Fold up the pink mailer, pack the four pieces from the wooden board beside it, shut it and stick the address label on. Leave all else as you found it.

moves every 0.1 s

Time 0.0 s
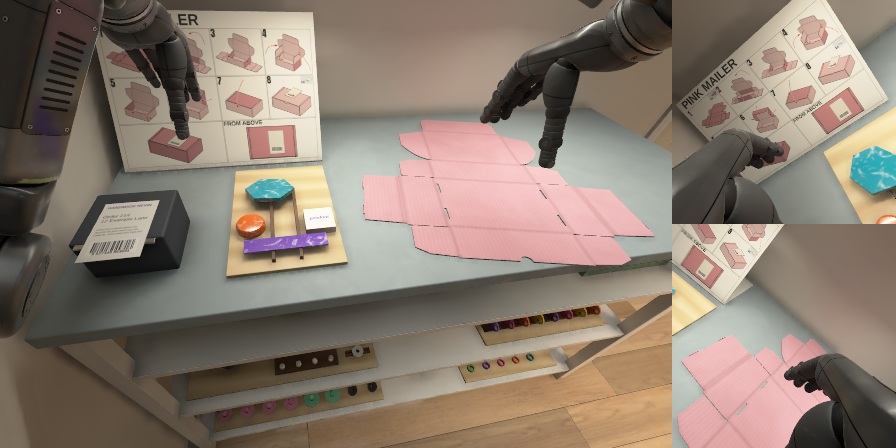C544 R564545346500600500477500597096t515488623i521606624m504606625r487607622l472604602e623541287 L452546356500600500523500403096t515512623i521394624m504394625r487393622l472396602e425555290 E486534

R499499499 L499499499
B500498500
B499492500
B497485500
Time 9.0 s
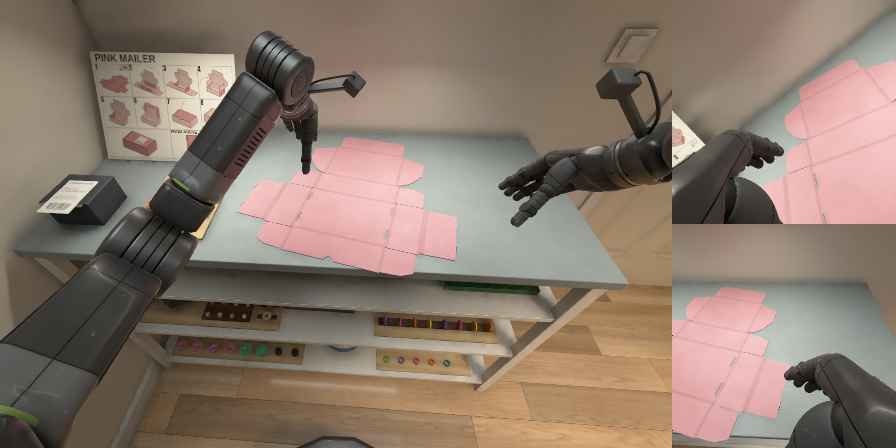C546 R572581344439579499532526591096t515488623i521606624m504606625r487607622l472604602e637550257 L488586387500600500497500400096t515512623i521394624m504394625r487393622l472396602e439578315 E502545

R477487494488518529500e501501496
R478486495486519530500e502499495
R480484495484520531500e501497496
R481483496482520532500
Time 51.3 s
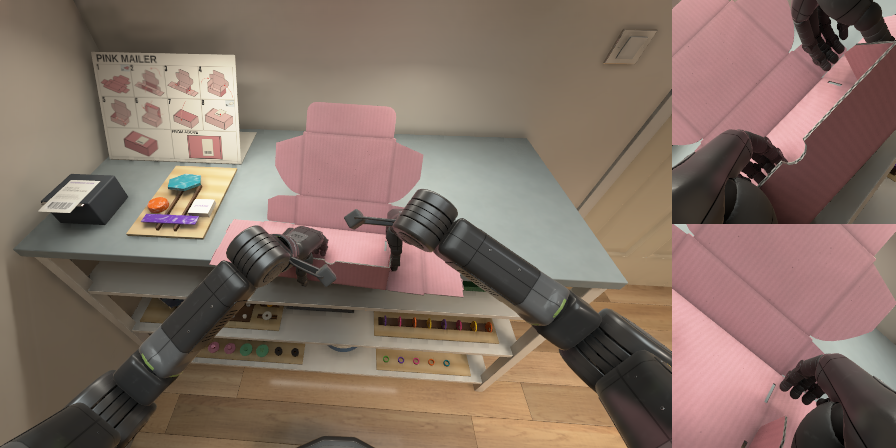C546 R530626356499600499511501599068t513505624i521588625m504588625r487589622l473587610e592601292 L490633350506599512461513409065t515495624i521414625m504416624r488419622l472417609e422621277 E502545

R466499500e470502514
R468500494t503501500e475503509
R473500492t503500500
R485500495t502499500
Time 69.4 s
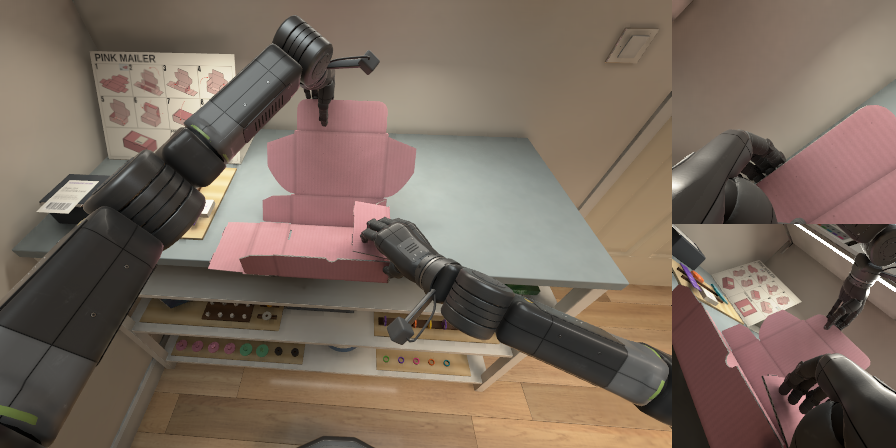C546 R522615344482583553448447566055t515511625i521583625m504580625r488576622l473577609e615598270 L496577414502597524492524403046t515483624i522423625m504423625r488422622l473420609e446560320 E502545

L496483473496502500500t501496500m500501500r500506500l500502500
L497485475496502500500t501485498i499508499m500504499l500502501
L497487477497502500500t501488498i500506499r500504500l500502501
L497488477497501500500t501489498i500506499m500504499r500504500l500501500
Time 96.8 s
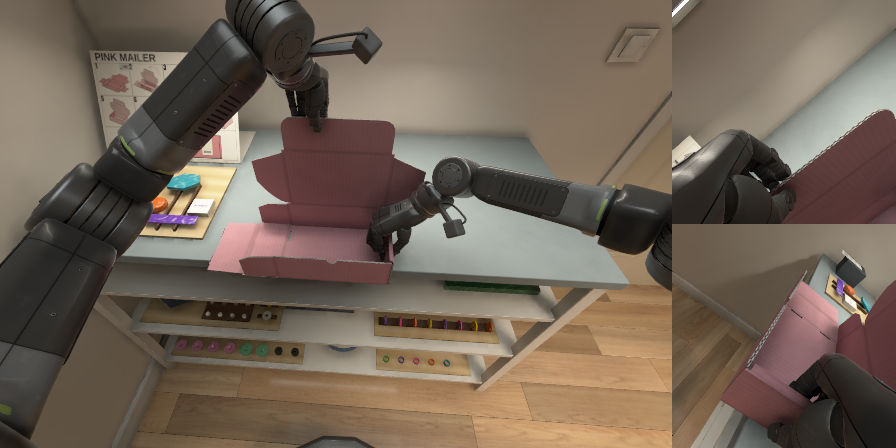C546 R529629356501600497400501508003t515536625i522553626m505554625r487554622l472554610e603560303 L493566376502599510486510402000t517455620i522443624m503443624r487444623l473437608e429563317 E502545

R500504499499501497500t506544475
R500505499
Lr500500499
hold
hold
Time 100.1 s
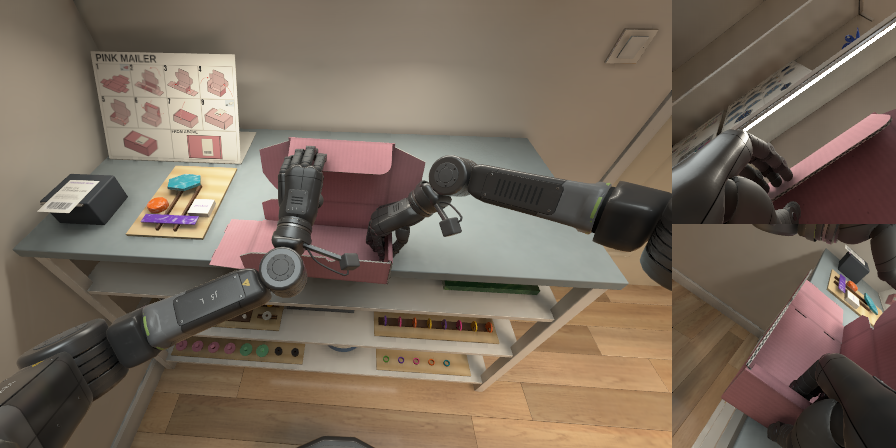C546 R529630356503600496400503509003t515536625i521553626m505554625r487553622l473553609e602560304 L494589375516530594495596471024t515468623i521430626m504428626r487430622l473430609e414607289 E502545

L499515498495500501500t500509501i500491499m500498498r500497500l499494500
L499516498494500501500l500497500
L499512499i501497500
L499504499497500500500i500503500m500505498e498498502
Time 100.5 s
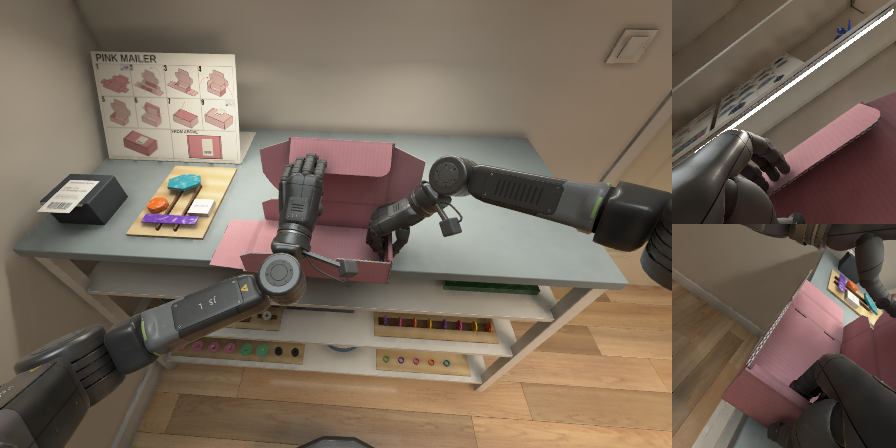C546 R529630356503600496400503509003t515536625i521553626m505554625r487553622l473553609e602560304 L494594373515535592494594465043t515479624i521421625m504421625r487426622l473424609e413608288 E502545

L499495492494500500500i500506501m500506499e495495503
L498486484491499501500i500505500m500507499e493492503
L497478481488499502500t500501500e493489506
L497476483486500502500m500505500e495487510
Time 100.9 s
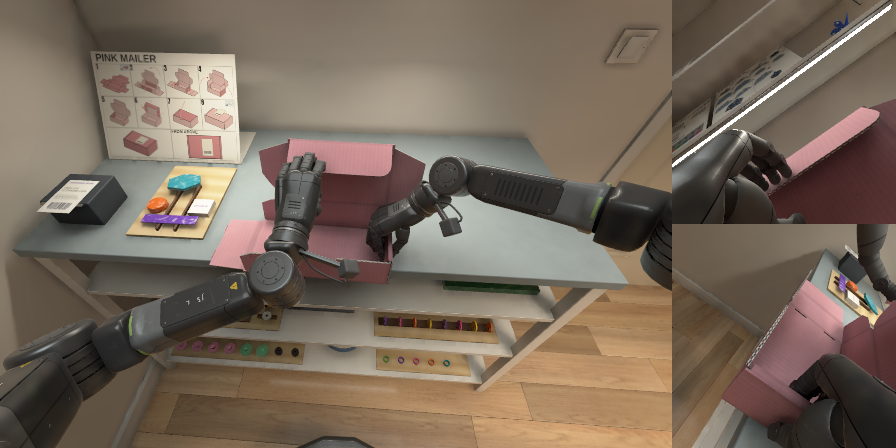C546 R529630356503600496400503509003t515536625i521553626m505554625r487553622l473553609e602560304 L493590368514545588493589456038t515479624i521427625m504426624r487426622l473424609e410605289 E502545

Rm500493498r501492496 L497474485484500502500e497483515
L496475486483500503500
L495477483482499503500m500501500
L496484477483499503500t500503500i500497500m501497501r500498500l500497500
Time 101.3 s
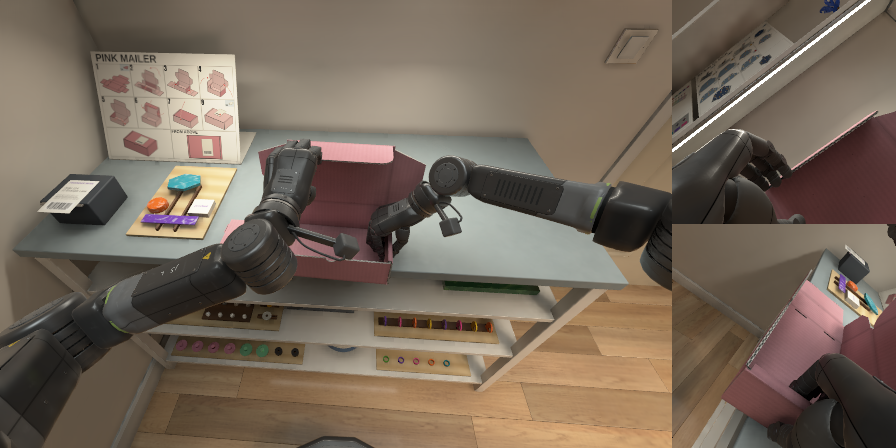C546 R529630356503600496400503509003t515535625i521553626m504554625r487553622l473553609e602560304 L491581361512565575491576436037t515480624i521427625m504429624r487426622l473424609e410598296 E502545

L504494466487497502500m500496501
L512506458491495502500i500497500m500495501r500497500l500497500e529507510
L521518460494493501500t501502500i500498500m500496500r500497500l500498500e538514508
L528526468495494500500m500497500
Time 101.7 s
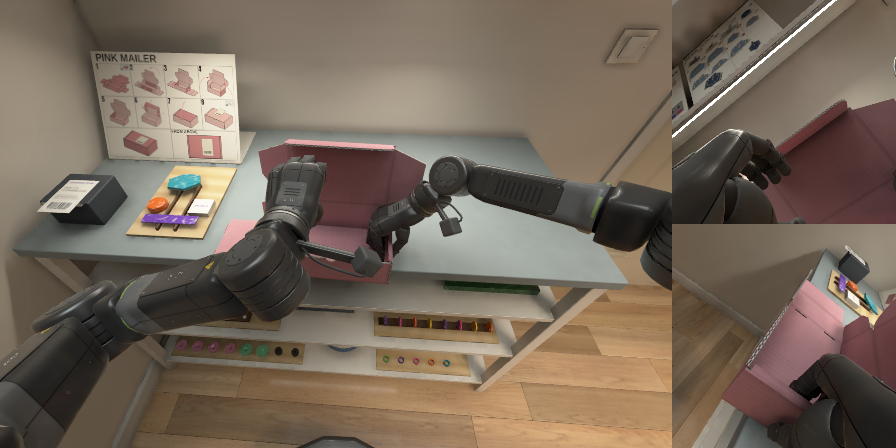C546 R529630356503600496400503509003t515535625i521553626m504554625r487553622l473553609e602560304 L494581347507575566492566426044t514482624i521424625m504424625r487423622l473421609e420599300 E502545

L532533480495495500500
L534537488495496500500t500503500i500498500m500498500r500498500l500497500
L535539492496496500500t500505500i500495500m500496500r500496500l500496500e534516493
L535539493496497500500i500496500e532514492
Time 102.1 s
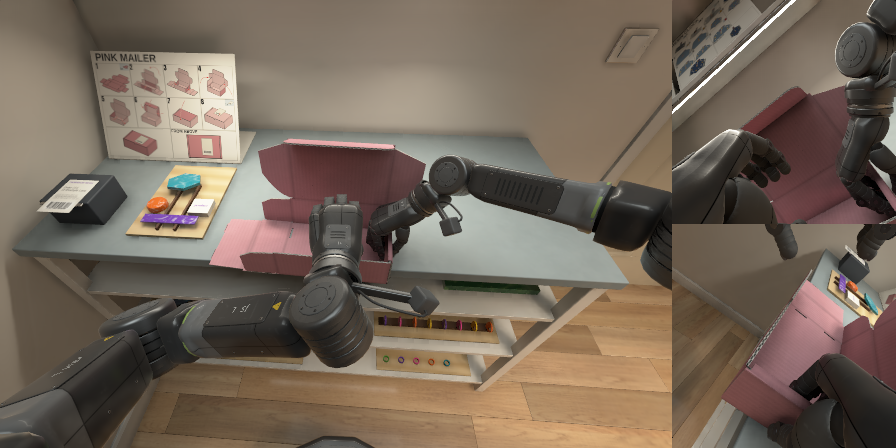C546 R529630356503600496400503509003t515536625i521553626m504554626r487553622l473553609e602560304 L509598339503579561498561421050t515486624i521421625m504421625r487420622l473418609e435607298 E502545

L534538493496497500500l500498500e531514490
L532537493496497500500e530513489
L520523496
Rr502492496l499499500 L507508499
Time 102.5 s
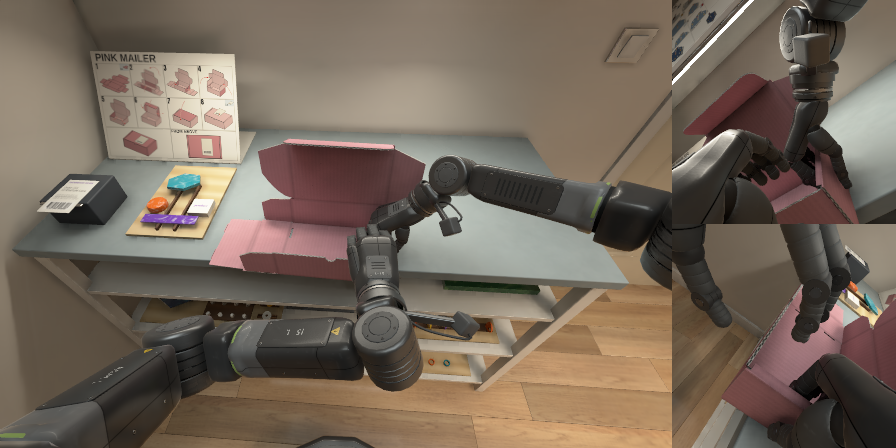C546 R529630356503600496400503509003t515536625i521553626m504554626r487553622l473553609e601560304 L521611337500582557501557418055t515488624i521419625m504418625r487418622l473416609e446612294 E502545

hold
hold
Rl500498499
hold
L498499499
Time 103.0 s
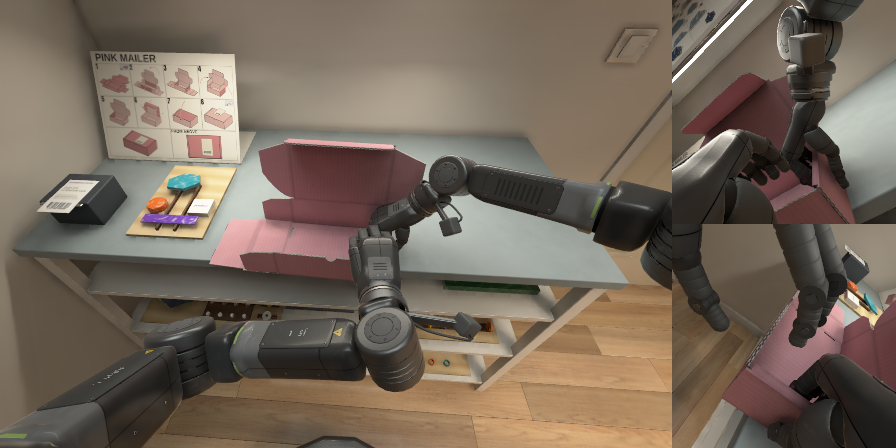C546 R529630356503600496400503509003t515536625i521553626m504554626r487553621l472553609e601560304 L521612337500582557501557418055t515488624i521419625m504418625r487418622l473416609e447612294 E502545

L497499498
L497499498
hold
L499499500
Rl501498500
hold
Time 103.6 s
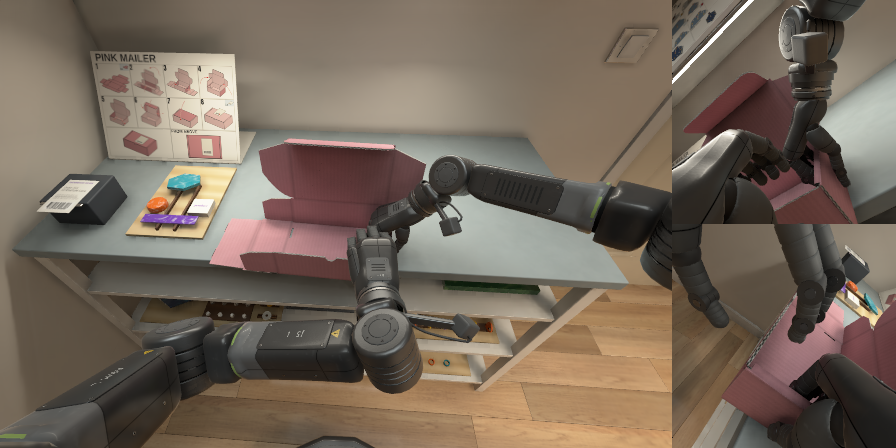C546 R529630356503600496400503509003t515536625i521553626m504554626r487553621l472552609e601560304 L521612336500582557501557418055t515488624i521419625m504418625r487418622l473416609e446612294 E502545

Rt504539480i498477490m500495498r501493497l502498500 L504501503
R500507499t503532485i498482492m500498498r501494497 L514506508500503500500
R501509499t501526489i499485494m499500499r501495497l501498499 L518510510500504500500
R501510498t500523491i497488495m499501500 L511513507
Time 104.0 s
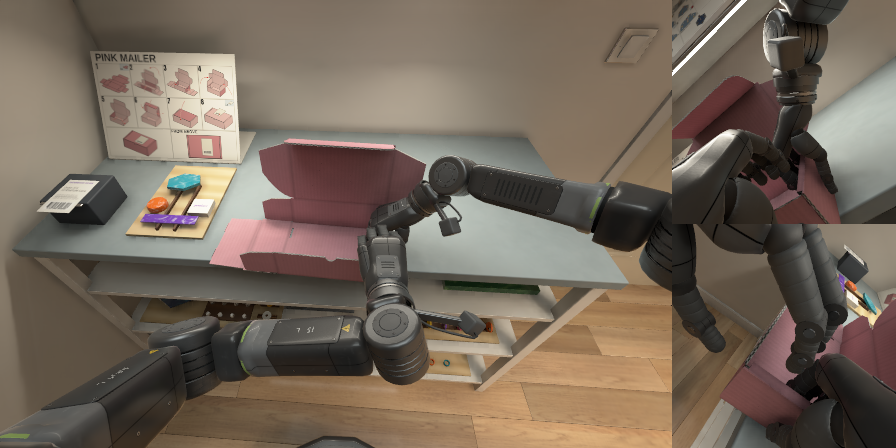C546 R529630357503600496400503509004t517535625i527553626m504554625r488553621l474552609e601560304 L525614339501582557499557418055t515488624i521419625m504418625r487418622l473416609e448612294 E502545

R501511497t499520493i494490497r501497498l499500500 L504512502
R501512498t499518494m500501501r501498499 L500510500
R500513498t501516495i497488496m501496498r500499500 L499507501
Rm501496498r499500500 L499507501
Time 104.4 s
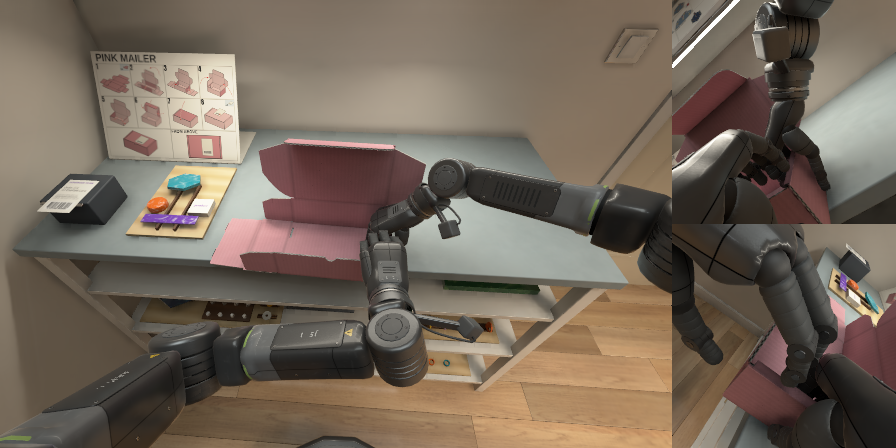C546 R529631356503600496400503509004t515535625i522554627m504555625r488554621l473553609e601561304 L527619340502582557498557418055t515488624i521418625m504418625r487418622l473416609e448613293 E502545

Rt502515496i498489496 L499507500
Rm500499500r500499500 L499508500
Rt502515496i499491497 L499508501
Li500504501
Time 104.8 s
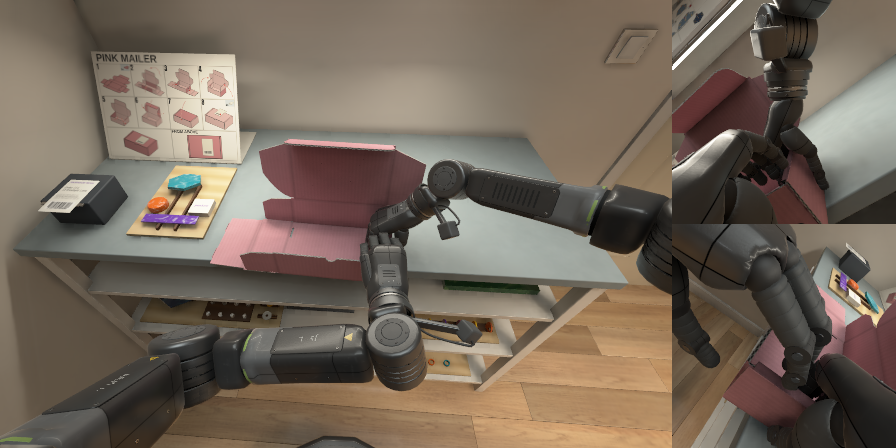C546 R529631357503600497400503509005t514534625i521553626m504554625r487554621l472552609e601561305 L527620340503581558498558419057t515488624i521414625m504418625r487418622l473416609e448614293 E502545

Li500505501
Ri499492497 Li500507501
hold
Rt503515496 L499506503497500501500i500508500
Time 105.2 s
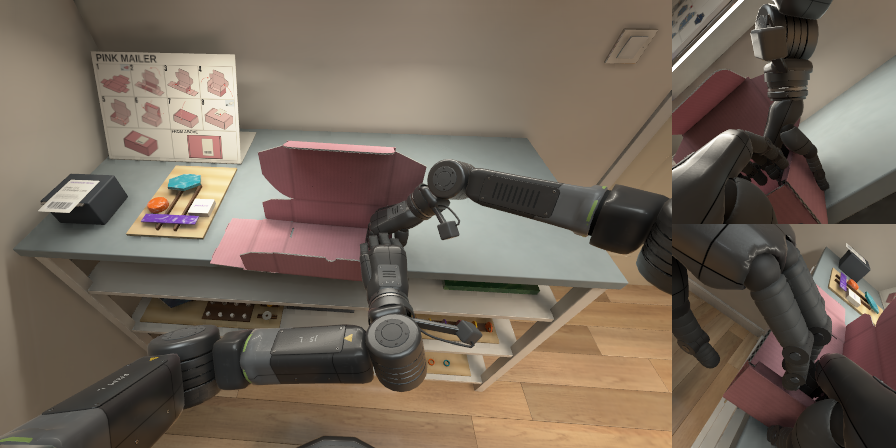C546 R529631357503600496400503509005t514534625i521553626m504554625r487554621l472552609e601561305 L527620339503581559498559419057t515488624i521414625m504418625r487418622l473416609e448614293 E502545

Li500509500
hold
L499507502i500509500
L499505501t500502500i501507500m500497500r500497500l500498500
L497489498499500500500e500495505
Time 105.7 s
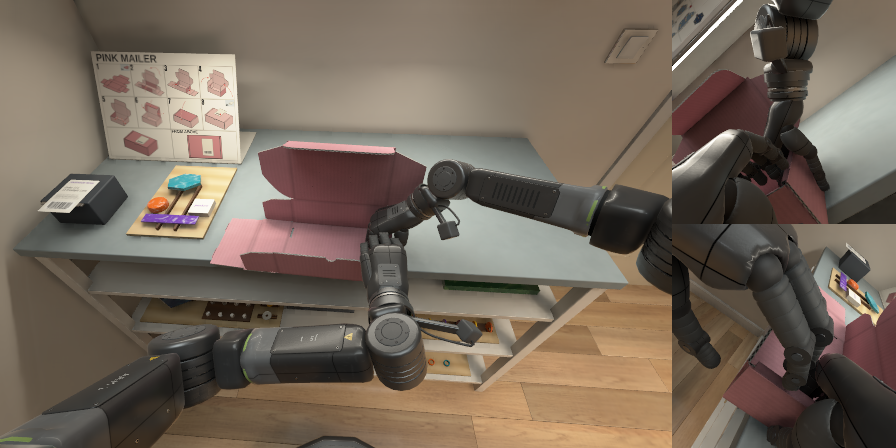C546 R529632357503600496401503509005t514533625i521552626m504554625r487554621l472552609e601561305 L527619340503581558498559419057t515488624i521415625m504418625r487418622l473416609e448614293 E502545

L494471495t500503500l500498500e500491510
Ri500494498m500501500 L478469500496501500500t500504500i500500501m500497500r500497500l500497500e487491510
L461481507491501500500t500501500i499496500m499500500r501500500l500499500e469493506
L449492512489501501500t500505500i499490500m500495500r500495500l500498500e456494502
